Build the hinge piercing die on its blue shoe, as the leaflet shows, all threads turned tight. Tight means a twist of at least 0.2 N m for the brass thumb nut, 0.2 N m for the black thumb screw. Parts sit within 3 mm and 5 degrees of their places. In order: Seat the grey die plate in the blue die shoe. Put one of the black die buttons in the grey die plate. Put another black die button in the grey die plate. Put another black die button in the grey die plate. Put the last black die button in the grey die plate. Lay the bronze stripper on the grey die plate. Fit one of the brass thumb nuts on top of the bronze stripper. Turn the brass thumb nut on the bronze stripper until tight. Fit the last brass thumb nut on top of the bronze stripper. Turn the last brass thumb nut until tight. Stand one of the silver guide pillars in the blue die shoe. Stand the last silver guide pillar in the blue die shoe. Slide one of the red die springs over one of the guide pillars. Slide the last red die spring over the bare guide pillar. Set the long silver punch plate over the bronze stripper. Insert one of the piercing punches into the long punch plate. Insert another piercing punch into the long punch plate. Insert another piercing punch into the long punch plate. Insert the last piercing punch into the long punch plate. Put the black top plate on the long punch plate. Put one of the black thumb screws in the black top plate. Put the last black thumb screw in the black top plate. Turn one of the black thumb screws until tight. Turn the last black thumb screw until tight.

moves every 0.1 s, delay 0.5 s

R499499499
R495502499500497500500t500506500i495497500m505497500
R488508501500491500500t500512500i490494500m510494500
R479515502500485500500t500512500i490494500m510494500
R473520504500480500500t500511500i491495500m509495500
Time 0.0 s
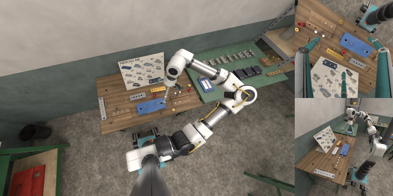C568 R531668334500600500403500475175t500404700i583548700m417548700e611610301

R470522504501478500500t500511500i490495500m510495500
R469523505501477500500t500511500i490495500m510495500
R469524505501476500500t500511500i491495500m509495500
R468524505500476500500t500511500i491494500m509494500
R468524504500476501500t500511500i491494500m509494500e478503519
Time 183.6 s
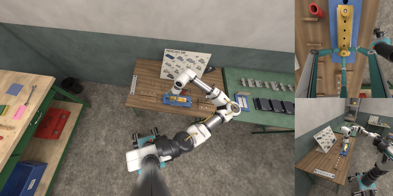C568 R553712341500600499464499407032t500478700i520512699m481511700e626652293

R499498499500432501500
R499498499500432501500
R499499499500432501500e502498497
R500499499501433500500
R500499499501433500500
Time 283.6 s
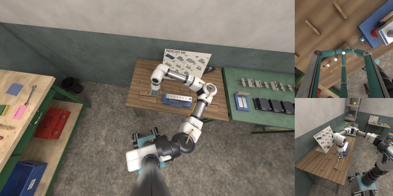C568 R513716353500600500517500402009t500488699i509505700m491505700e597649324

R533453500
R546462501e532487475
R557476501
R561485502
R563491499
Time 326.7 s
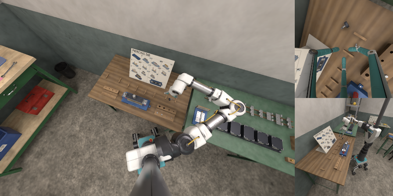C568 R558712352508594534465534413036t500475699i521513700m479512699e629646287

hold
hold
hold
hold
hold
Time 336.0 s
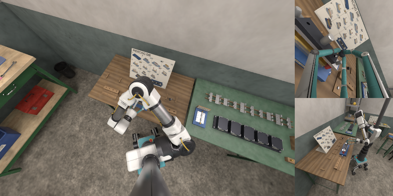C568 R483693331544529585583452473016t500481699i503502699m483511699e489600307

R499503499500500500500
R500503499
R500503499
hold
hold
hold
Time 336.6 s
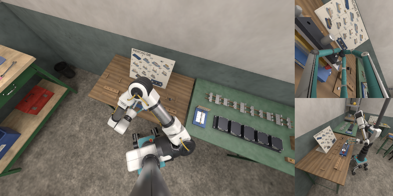C568 R483694332544528585583451473016t500481699i503502699m483510699e488601306

R499500498
R499502498
R499504499
R500504499
R500504499
R500504499t500506499i496498499m507494498
Rt500502499i499499499m502498499
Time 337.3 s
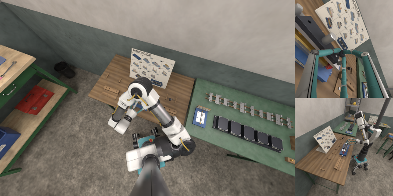C568 R483695332544528585583451473016t500481699i503502699m483510699e487602307

Rt500499500i501500500m499500500
Rt500499500i501501500m499501500
Rt500498500i502501500m499501500
Rt500498500i503502500m498501500
Rt500495500i506503500m496502500
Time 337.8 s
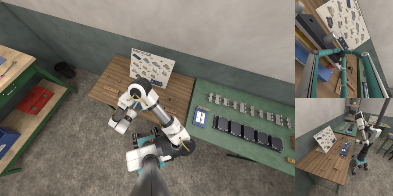C568 R483697332544528585583451473016t500480699i503502699m482510699e486604307

Rt500497500i510506500
Ri514508501
Rt500502501m501499501
Rm502498501
hold
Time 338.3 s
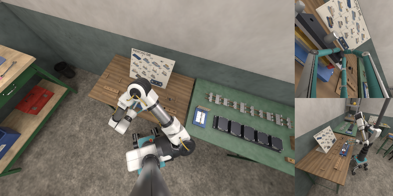C568 R483697332544528585583451473022t500477699i505503699m480512699e486604307

hold
hold
R500490498
R502480499t500499500i501501500
R510470500498500501500
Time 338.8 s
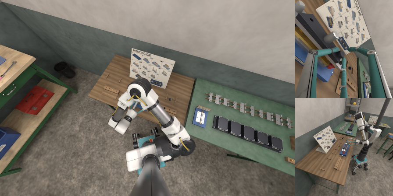C568 R483697332544528585583451473034t500477700i520512700m479512700e486604307

R520468502495499503500m500501500e540465505
R533477504490499506500e554457505
R543490505485499508500e567459509
R552503506482499510500e581469518
R557511507480498510500e599485531
R560515508480498511500e612497533
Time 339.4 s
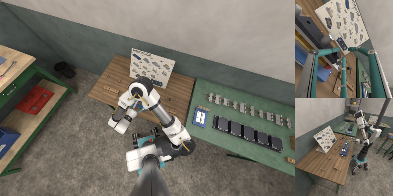C568 R485691332544529585583452474036t500476700i521512700m479512700e494597308

R561517508480498511500e624505525
R562517508480498511500e633511510
R561517507480498510500e642518495
R559516507480498510500e644529479
R556516507481498510500e642543465
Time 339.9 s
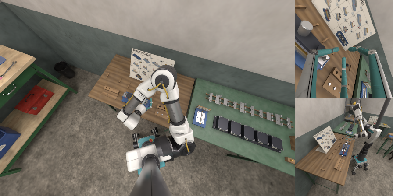C568 R506692334535556575590459488036t500476700i521512700m479513700e528585315

R554516507482499510500e634557453
R553517507482499510500e624572442
R548522506483498509500e605586443
R540530506485498508500e581594452
R529534503490498505500e552582467
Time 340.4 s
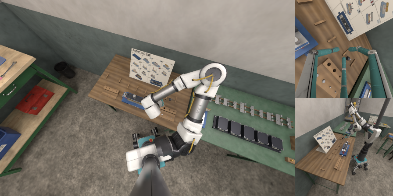C568 R528700336524577559596470499036t500476700i521512700m479513700e585593312

R517534502e528556482
R508524500498500500500e512531492
hold
R499504499
hold
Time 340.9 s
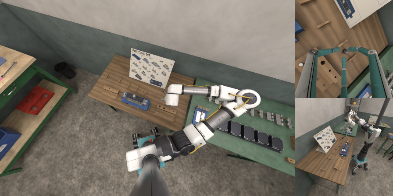C568 R547713338510592537599486508036t500476700i521512700m479513700e623626291

hold
hold
hold
hold
hold
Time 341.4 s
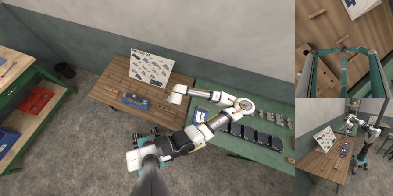C568 R550719338510593535599486508036t500476700i521512700m479513700e626632290

hold
R498503500500501500500
R497507502500502500500
R497511503e499509505
R497513504
R499513504
R499512504
R499508503501500501500
hold
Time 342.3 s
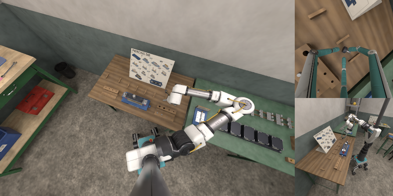C568 R550721339510593535599486507036t500476700i521512700m479513700e625632292

hold
Rt500503500i497498500m503498500
Rt500505500i495497500m505497500
Rt500505500
Rt500505500i495497500m501499500
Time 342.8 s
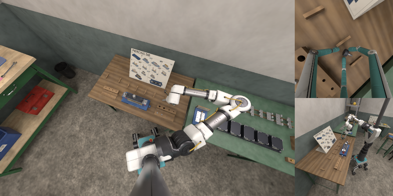C568 R549726341510593535599487506036t500476700i521512700m479513700e624634294

Rt500505500i500500499
Rt500505500i500500499m501500499
Rt500505500
Rt500505500
Rt500505500
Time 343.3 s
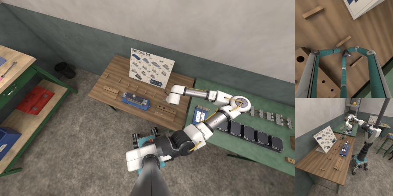C568 R549726341510593535599487506028t500481700i518510700m482511700e624634294

Rt500505500
Rt500505500m501500500
Rt500505500
Rt500502499i496498499m504498499
Rt500505497i491495497m510494497
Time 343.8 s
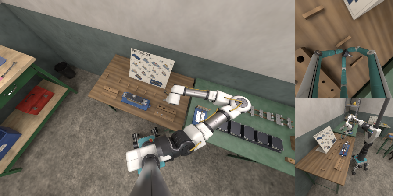C568 R549726341510593535599487506023t500490700i519510699m481511700e624634294

Rt500506497i489494497m512493496
hold
Rm511495497
hold
Ri490496497
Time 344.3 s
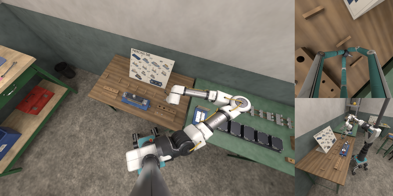C568 R549726341510593535599487506018t500495699i518510699m482510700e624634294

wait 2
R498488499e505507494
R497475499e505509493
R492458499e503506496
R487447499501501500500
R481447498503504501500
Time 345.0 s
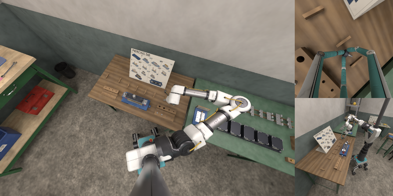C568 R549726341510593535599487506016t500496698i517509699m483509700e624634294

R477456498506508502500
R474467497509513504500
R472474497512516506500
R469479497513517508500
R467483496514517509500t500504498m511496496
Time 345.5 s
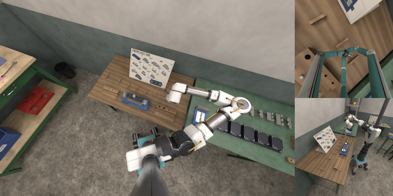C568 R546711341510593536599488505016t500496698i517509699m483509700e624633294

R464486497514517509500e461470529
R461488497515517510500e451469532
R459488497515517511500e445464530
R459489496515516512500
R459489496514516512500
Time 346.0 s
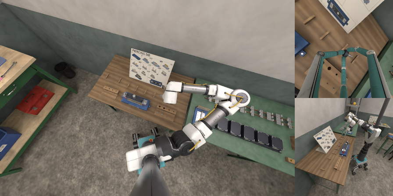C568 R534699341511587548598497482016t500496698i517509699m483509700e613622305

R459490497514515513500
R459490497514515513500
R459490497515514514500e434489519
R459490497515514514500e431486513
R459490497515513515500e430478503
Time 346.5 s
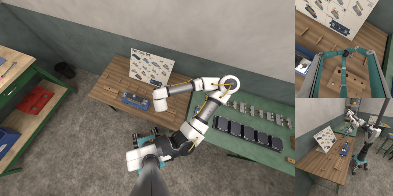C568 R519694342512577563590518461016t500496698i517509699m483509699e589608319

R459490497515513515500e427470493
R459489497515512516500e427467484
R459489497515512516500e427468477
R459490497515511517500e432476477
R460490498515510517500t500503499i490495496e435480473
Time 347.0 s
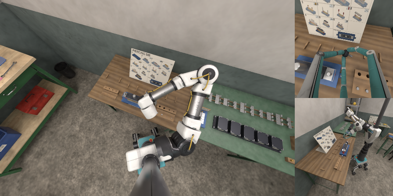C568 R504690342513566574577541450016t500496698i517509699m483509699e560601326

R460490498515509517500e439487474
R460490498514508518500e442488469
R460490498514508518500e446493471
R459491498515507519500e450501477
R460491498515507519500e454510483
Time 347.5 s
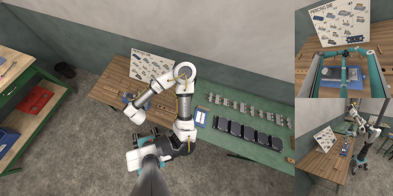C568 R487685342513551585555567451016t500496698i517509699m483509699e529589318

R462494498515505519500
R464497498515505519500
R468502498515504519500
R471508498514503518500
R475519498510502513500e467535501
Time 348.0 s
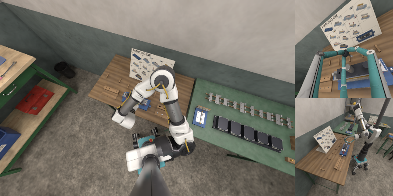C568 R469680343513534593527589464016t500496698i517508699m483509699e506587308

R478529498i489497497
R485535499502500503500
R491533499e483534508
R497522498e492524509
R499511498
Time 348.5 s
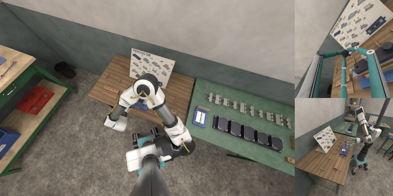C568 R457680344513519597502598481016t500496698i517508698m483509699e490597305

hold
hold
hold
hold
hold
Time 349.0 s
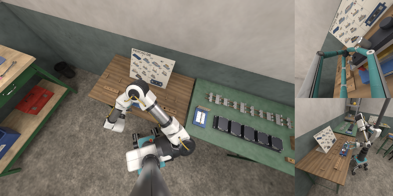C568 R453692343512516598498599484016t500496698i517509699m483509699e484609307

R501499499
hold
Rm511495496
R501499499
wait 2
R500500500
R500501500
R500502500
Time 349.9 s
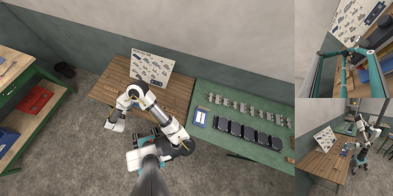C568 R453693343512516598498599484016t500496698i517509699m483509699e484609308

R500503499
R500504499
R500504499
hold
hold
hold
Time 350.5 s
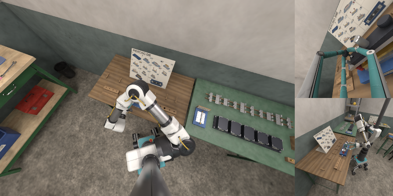C568 R453694344512516598498599484016t500496698i517509699m483509699e483610308

hold
R500501499
R500503499
R500504499
R499504499e499507503
R499504499e500509505
R500504499t500503499i492497497m509497497
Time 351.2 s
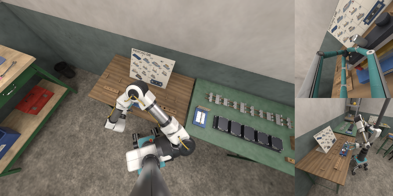C568 R453695344512516598498599484016t500496698i517509699m483509699e483611308

Rt500501500i497499499m503499499
Rt500499500i500501500m499500500
Rt500499500i501502500m499500500
Rt500498500i502503500m499501500
Rt500497500i503503500m499501500
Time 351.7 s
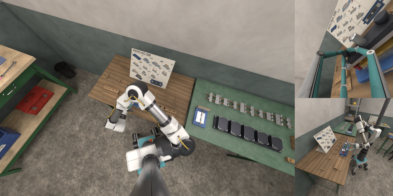C568 R453697344512516598498599484016t500496698i517509699m483509699e482614309

Rt500492500i506506501m496503500
Rt500485500i509509501m494504500
Rt500486501i510511501m496503500
Ri510512501m500501500
Ri509513501m503499500
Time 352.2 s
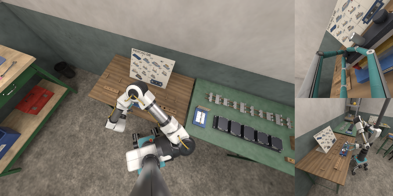C568 R453698344512516598498599484020t500494699i519507698m481510699e483614310

Rt500499500i508513501m504498500
Ri508514501
Ri507514501
Ri507515501
Ri507516501
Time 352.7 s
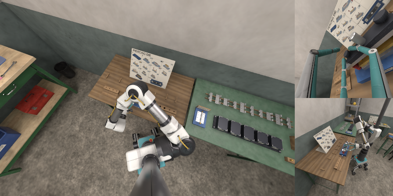C568 R453697344512516598499599484039t500477699i525510699m477514699e483614310

hold
R501496498i507517501
R501486498i507518501
R501481499497501502500i506517501
R501481500491501504500i504511501
R500484501485501506500i499499500
R501488501481502508500i494488500
R501491501479502508500i492486499
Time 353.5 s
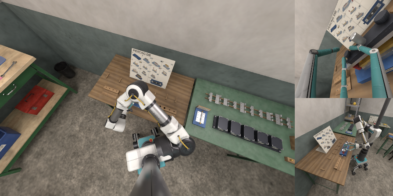C568 R453697344512517598499599483040t500476699i528515699m479512699e484612310

R501493502478502509500i492489499
R500493502478502508500i494494499
R500493503477503508500i495496500
R500494503477503507500
R500494503478504507500
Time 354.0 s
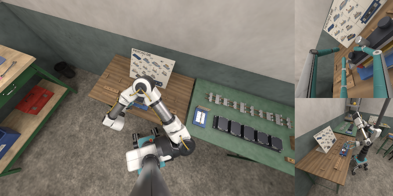C568 R453692344513534593492594467043t500476699i530521700m479512699e497604316

R500495503480503507500
R500496502484503505500
R500496502486503504500
R499497501486503504500
R499497502484503505500
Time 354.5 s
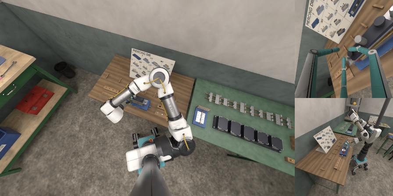C568 R453691344510566575479575437035t500476699i521512699m480512699e517604325

R500496503481504505500
R500496504479505505500
R500496504477505505500e524518511
R500497504477505505500
R500497504477505505500
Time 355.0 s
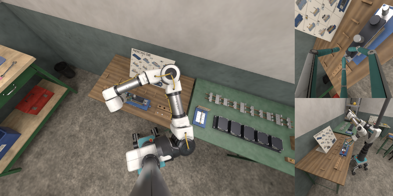C568 R453691344508582557471556423035t500476699i521512700m480512699e528607330

R500498504477506505500
R500499505477506504500
R500501504480505503500
R500506503485504502500
R500508501491502501500
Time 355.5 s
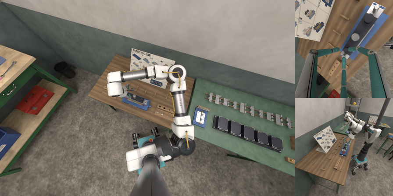C568 R453691344504595531462530412035t500476699i521512700m480512699e538615334

R499506500
hold
hold
hold
hold
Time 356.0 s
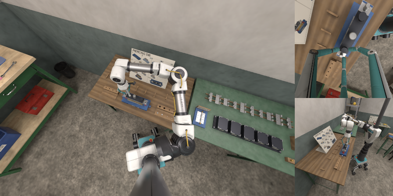C568 R453692344501600502455502411035t500476699i521512700m480512699e541624337

hold
R499499498
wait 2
R498504499
R498510499
R498514499
R499514498
R499509498
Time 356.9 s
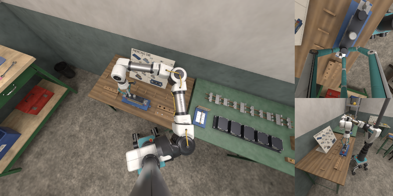C568 R452694344500600500455500411035t500476699i521512700m480512699e541624337

hold
R500501499
hold
hold
hold
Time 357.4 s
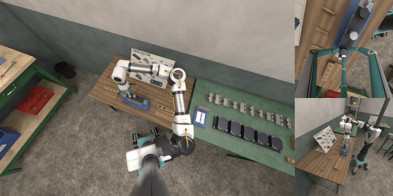C568 R452698344500600500455500411035t500476699i521512700m480512699e541627338

R499499499499480500500t500501500i498499500m501499500
R499499499499459500500t500506499i492496498m507496499
R499499499500442500500t500501500i498499500m501499500
R499499499500437500500i501501500
R499499498500436500500i503501501
R499499499500436500500
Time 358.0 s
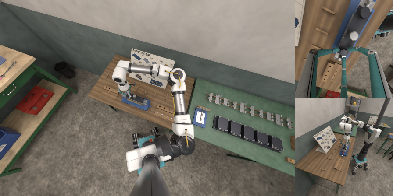C568 R452699344500600500458500409034t500477699i520512699m480512699e541627338

R499499499500435500500
R499499499500435500500
R500499498500435500500
R499499498500435501500e502504501
R500499498500435501500
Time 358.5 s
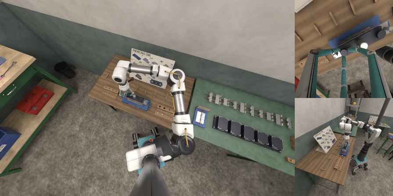C568 R452699344501600500534499406031t500478699i519511699m481511699e540631339

R499499499500435500500
R500499499500436500500
R499499499500436500500
R499499499500435500500
R500499499500438500500
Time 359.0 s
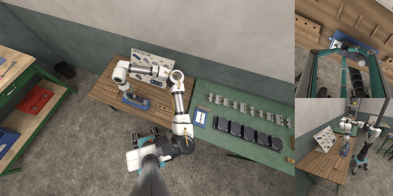C568 R452699344500600500598500481031t500478699i519511700m481511699e541633339

R499499499500456500500
R499499498500476500500
hold
Rt500502500i497498500m502499500
Rt500504500i495497500m503498500
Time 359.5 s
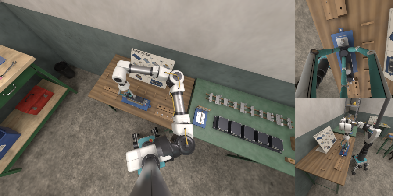C568 R452699344500600500580500561031t500478699i519511700m481511699e540635339

Rt500504500m503498500
Rt500504500i495497500m503498500
Rt500504500i500500499m499501500
Rt500505500
Rt500503499i493496498m506497499
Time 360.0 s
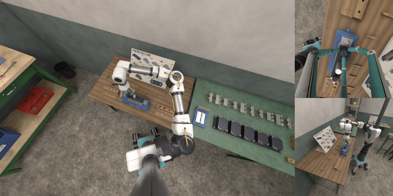C568 R452699344500600500558500581029t500479699i518510700m482510699e540635339

Rt500507497i486492496m512493496
R500499500500504500500t500511495i481489493m517490494
R500499499500522500500i482490493m515492494
R500499499500543500500
R499498499501559500500i483492494
R499498499501565500500m514492495e501493499
R499498498500567500500
